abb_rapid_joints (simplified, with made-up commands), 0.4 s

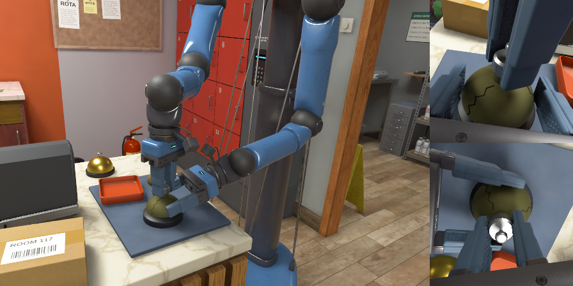R joints -36 48 46 0 -95 115, 579 144 88, 0 0 -100, 98 18 0, 27. L joints -2 -9 96 47 -19 130, 578 145 53, 92 -27 -28, -28 -96 0, 81. Torso joints 711. Base. Camera 1002 669 442, -70 -63 -33, -68 73 6
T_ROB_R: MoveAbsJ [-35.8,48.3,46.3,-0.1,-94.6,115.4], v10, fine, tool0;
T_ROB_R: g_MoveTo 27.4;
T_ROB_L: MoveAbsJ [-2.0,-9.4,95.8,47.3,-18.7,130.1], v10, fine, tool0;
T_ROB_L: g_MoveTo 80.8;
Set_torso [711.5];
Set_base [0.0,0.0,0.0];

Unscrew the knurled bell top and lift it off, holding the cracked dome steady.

T_ROB_R: MoveAbsJ [-35.7,48.5,46.0,0.1,-94.7,65.1], v10, fine, tool0;
T_ROB_R: g_MoveTo 18.0;
T_ROB_L: MoveAbsJ [-2.1,-9.4,95.8,47.3,-18.7,130.1], v10, fine, tool0;
T_ROB_L: g_MoveTo 70.0;
